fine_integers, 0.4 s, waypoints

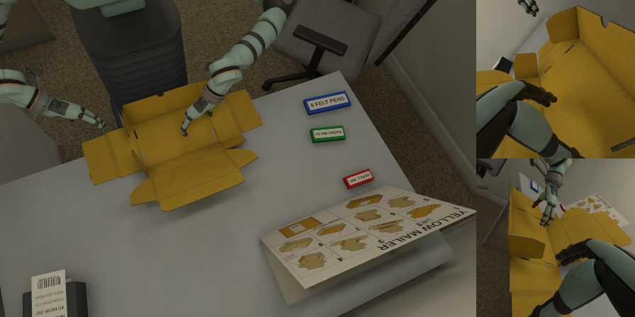R 376 -209 904, 4 19 -98, 60 78 17, 81, tips 12 -10 103, 17 89 104, 3 90 105. L 454 84 840, 5 1 -100, -26 97 0, 81, tips 13 10 103, 18 -86 105, 3 -90 105. Base. Camera 928 -45 1760, -32 20 -93, 39 92 6
37566,-20861,90433,-9881,-29447,-2981,8060,1240,-1029,10330,1739,8873,10385,303,8964,10487,45424,8377,84039,-4075,30642,36,8060,1339,979,10337,1847,-8594,10525,346,-9014,10516,0,0,0

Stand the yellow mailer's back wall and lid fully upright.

40832,-15945,92384,-7712,-30288,-1379,8060,1253,-1032,10361,1770,8950,10395,310,8936,10496,44533,10286,84777,-8656,30306,-329,8060,1283,1010,10342,1787,-8852,10411,354,-8949,10545,-3,-14,-1
